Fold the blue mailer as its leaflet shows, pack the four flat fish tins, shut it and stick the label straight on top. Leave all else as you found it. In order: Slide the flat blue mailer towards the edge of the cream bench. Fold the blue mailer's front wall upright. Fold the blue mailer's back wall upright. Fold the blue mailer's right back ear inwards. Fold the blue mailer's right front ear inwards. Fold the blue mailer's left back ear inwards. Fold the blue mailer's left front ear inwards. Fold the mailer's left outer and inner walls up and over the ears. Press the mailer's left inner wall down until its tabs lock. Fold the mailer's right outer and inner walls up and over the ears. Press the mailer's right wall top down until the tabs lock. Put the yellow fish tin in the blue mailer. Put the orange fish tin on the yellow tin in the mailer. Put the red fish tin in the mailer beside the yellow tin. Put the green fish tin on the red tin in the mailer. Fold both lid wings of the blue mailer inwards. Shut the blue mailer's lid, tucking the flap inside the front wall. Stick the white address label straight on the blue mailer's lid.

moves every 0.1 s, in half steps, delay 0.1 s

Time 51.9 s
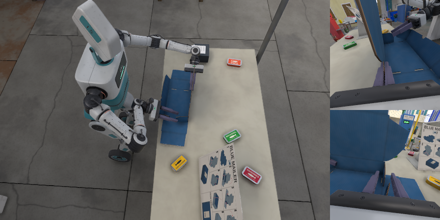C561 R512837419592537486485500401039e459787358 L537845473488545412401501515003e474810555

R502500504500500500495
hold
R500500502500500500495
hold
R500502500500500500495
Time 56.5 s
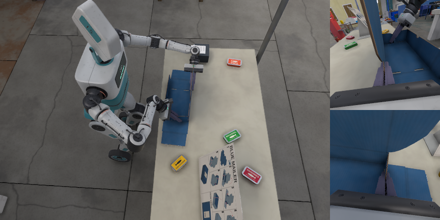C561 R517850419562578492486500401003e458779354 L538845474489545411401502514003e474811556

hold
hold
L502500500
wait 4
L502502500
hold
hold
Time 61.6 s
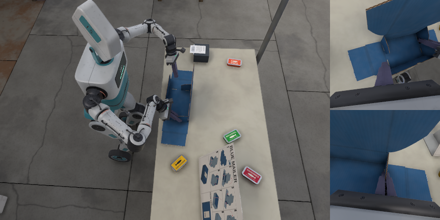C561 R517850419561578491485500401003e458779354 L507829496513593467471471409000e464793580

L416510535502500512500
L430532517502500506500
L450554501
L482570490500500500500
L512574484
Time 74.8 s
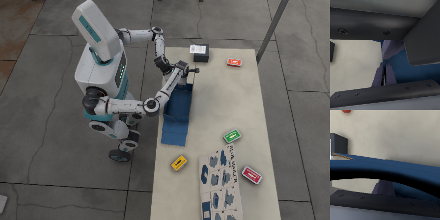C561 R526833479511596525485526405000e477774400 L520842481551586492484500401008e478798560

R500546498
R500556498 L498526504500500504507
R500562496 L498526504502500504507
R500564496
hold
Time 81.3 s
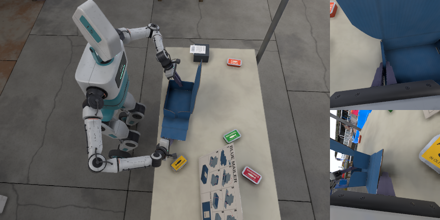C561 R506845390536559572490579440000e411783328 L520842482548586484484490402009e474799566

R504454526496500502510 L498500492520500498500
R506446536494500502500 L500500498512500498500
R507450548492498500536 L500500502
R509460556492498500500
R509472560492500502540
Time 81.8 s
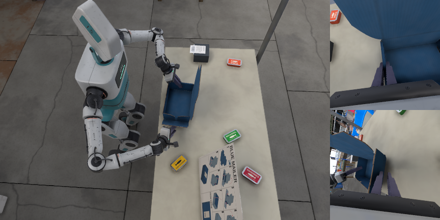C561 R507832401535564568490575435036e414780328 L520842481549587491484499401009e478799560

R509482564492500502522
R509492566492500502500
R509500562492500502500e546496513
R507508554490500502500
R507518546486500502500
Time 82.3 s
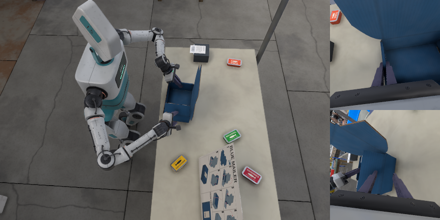C561 R510831417534571561488568428057e426779332 L520842482549587492484499401009e478799560

R503522538480500504500
R500518524472498506500
R498516512466498506496
R498514506464500506500
R498516504464502504494
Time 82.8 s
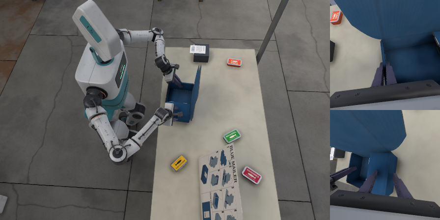C561 R511834423531586540487546412055e441777339 L520842481550586493485501401009e478799559

R500520500466504498500
R500522498466504494500
R498520498466504494500
R498518498466502494493
R498520494466502492500e541490541
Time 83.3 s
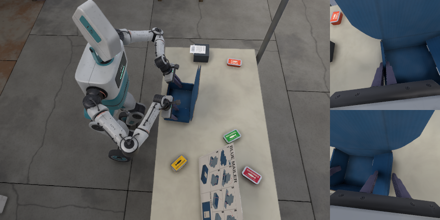C561 R511839424537592510485517403045e454774349 L520842481550586492484500401009e478800559

R498520492468502490495e539492545
R498520492468500490500e537494544
R498516490468500492493
R498510486470500492500
R498506486476500494490
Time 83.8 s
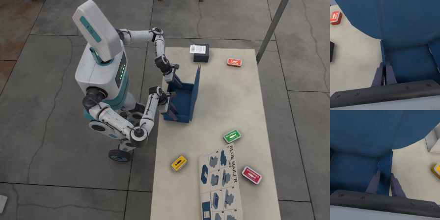C561 R511842422547587483485489402034e464772360 L520842481550586492484500401009e478800560

R496506486
R496506488496500502490
R498506488496502502490
R498508488494502502490
R498508488494502502490
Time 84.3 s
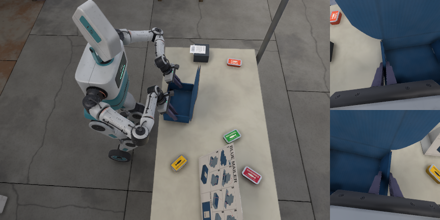C561 R510842421549585482485488402024e463772360 L520843481550586492484500401009e478800560

R498510488496502502490
R498512490502502502490
R498514492508502502490
R498516494512502500491
R498516494508502500493
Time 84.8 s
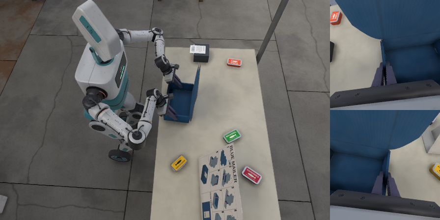C561 R510842420551586492485500401010e458774353 L520842481550586492484500401009e478800560

R498514494502502504495
R498514496498500504495
hold
hold
L500502500500500502523
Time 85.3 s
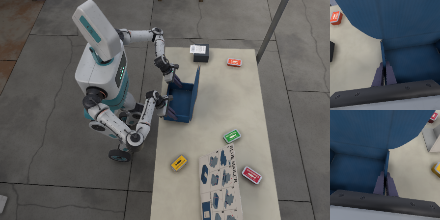C561 R510842420551586493485500401009e458774353 L520842481550586492484500401009e478799560

hold
L500500500
hold
hold
hold
L502478498
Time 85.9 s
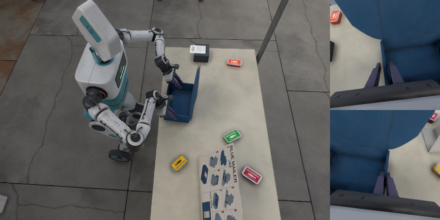C561 R510842420551586492485500401009e458774353 L520842481550586492484500401032e478799560

L502436498
R498514496 L500418490500500502497
L504426474e532464464
L509452450500500500489e539458449
L515480422e541464429
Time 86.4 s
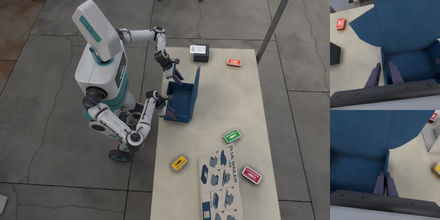C561 R510842420551586492485500401009e458774353 L521825477549587492484500401026e486791552

L515498406500500504493e535480412
L509502402496502510500e525492410
L501504404492502516496e515500418
L493508406490504524500e509502424
L487510406488506528500e505502428
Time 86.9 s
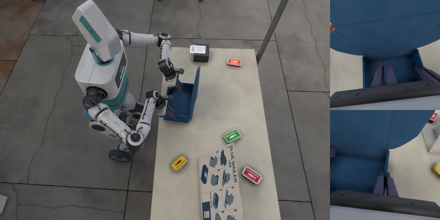C561 R510842420551586492485500401009e458774353 L522825451540591489484495401010e492788528

L485510406486504530500e501502430
L485508406486504532491
L483508408486504534500
L485512420488504528500
L491520442492504520500
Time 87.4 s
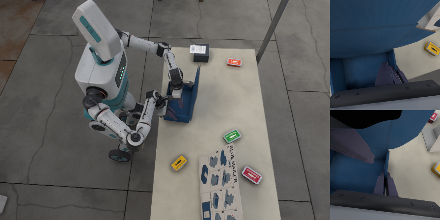C561 R510842420551586492485500401009e458774353 L518827426510597477484478404000e491788508

L494522466494502512500
hold
L502502498
hold
hold
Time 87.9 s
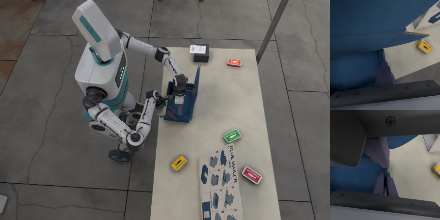C561 R510842420551586492485500401009e458774353 L516830419503596473485474405000e490789504

hold
hold
L504502500
hold
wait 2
R498520496500502504507 L500512500
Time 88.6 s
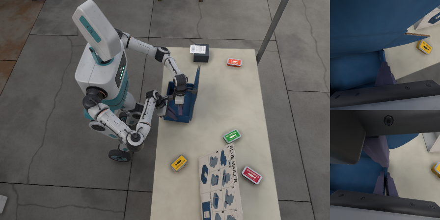C561 R510842420551586492485500401009e458774353 L517830420503596473485474405000e490789504

R498526496 L500522500
L502518500
hold
R498522496500500504507
hold
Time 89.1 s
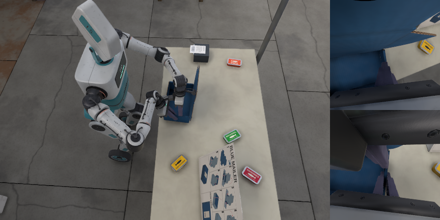C561 R510843420550586492485500401010e458775353 L516833420503596473484474405000e489790505

hold
hold
L502514500
L502524500
L504534502
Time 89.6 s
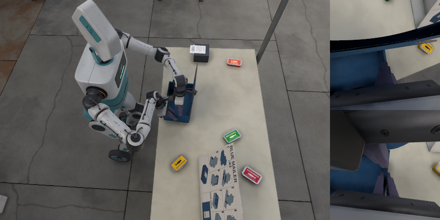C561 R510844420550586492485500401010e458775353 L516833420503596472484473405000e489791505

L504544502
L504552504
L504562504
hold
hold
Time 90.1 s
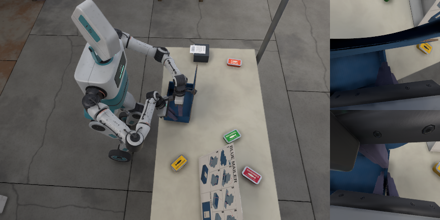C561 R510844420550586492485500401010e458775353 L516833420503595470484471406000e489792506

L504562506
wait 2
R500510498500500502490 L504548504
R500506498 L504532502
R498504498 L502518500
R498500498500500502515 L502506498
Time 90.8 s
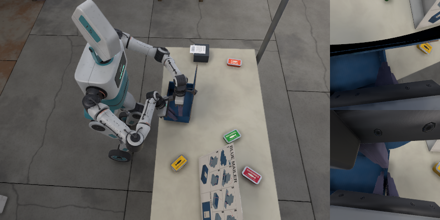C561 R510844420550586492485500401009e458775353 L516833420502596471484472405000e489791505

L502502498
hold
hold
hold
hold
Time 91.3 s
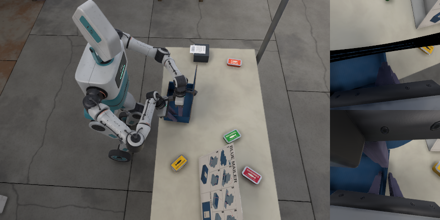C561 R510844420550586492485500401025e458775353 L517833419503596473485474405000e489791505

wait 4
R502502502
hold
hold
hold
R480462504e500474498 L502472514
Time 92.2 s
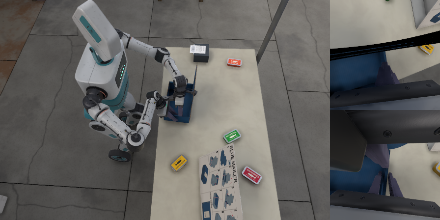C561 R510844420550586492485500401025e458775353 L517833419503596473485474405000e489791505

R460422505e498454494 L502446532
R456410505498500502500e496452494 L499452562e515482552
R462422500498496504506e492456494 L499476586e511500578
R480446488494484510500 L499486598
R496470472490474516523 L497488600
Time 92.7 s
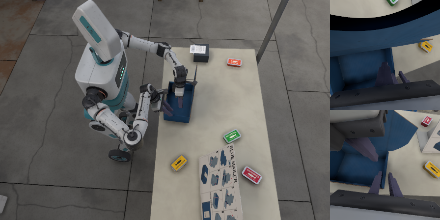C561 R501825420548587493488499401025e455763350 L517824435503596473485474405000e492789521

R505486458490470518500 L499486600504498496500e497490596
R509492452490468516529 L503488602506496492517e495476594
R511496444490468516500 L511488602508496490500
R511502440492468516517 L521488602508496490532
R513508434494466516500 L531488600506496490500
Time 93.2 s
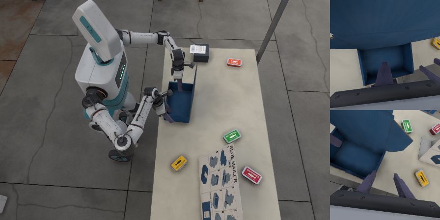C561 R503821408535594497519490402076e445761341 L519820463511597477486479403010e489786546

R513512432494466514512 L535490600506496490525
R513516432494466514500 L537492598506496490500
R511520432494466514500 L539494599506496492512
R511524436496466514500 L543492597504496492500
R511526440496466514500 L545492597504496492512
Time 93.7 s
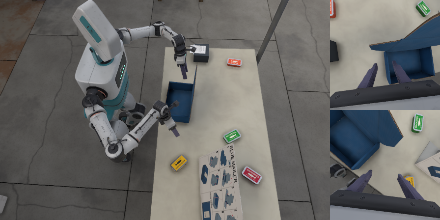C561 R506825389521598502551491414095e436765336 L529817491521596482488484402058e481785564

R511528444498466512500 L545494597506496492500
R509532450498464512500 L545496595506496492512
R505534458500464512500e508506504 L547496593504496492500
R504532470500468512500e510500506 L549496595504496492511
R502520484500480506500e508502504 L547498595504496492500
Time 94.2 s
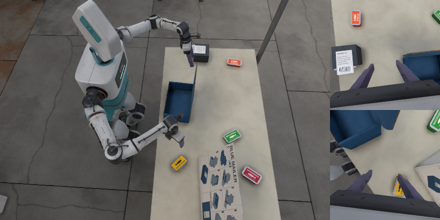C561 R508834375507600507577499436095e437767336 L542815518529595486490489401092e473782575

L549498593504498490500
L549498593504498490500
R500500500 L549502593504496490500
L551504593504496490500
L551504593504496490503e492490510
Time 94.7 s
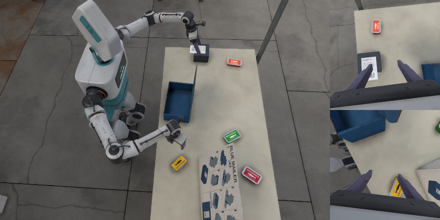C561 R508836374505600507581500441095e437767336 L556815544537592490492492401093e468781580

L551504593504494490500
L553508591504494490500
L553514589504496488500
L553518589506496486500
L553526587506494486500
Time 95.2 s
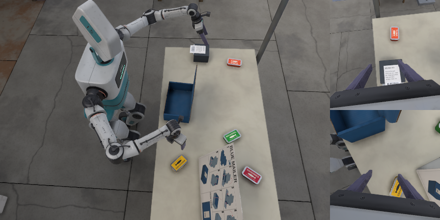C561 R508836374505600507580500441095e437767336 L571818569545589495495496400096e468780580

L549530575506494486500
L531520544504496490500
L510506514502498494500
L502500498
hold
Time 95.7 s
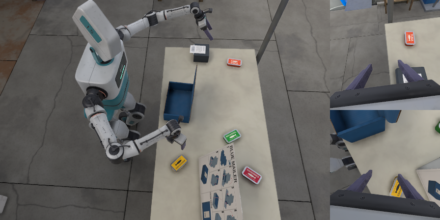C561 R508835374505600507580500441095e437767336 L579823583553585499498500400096e470781579

hold
hold
hold
L498498498
hold
L500500500
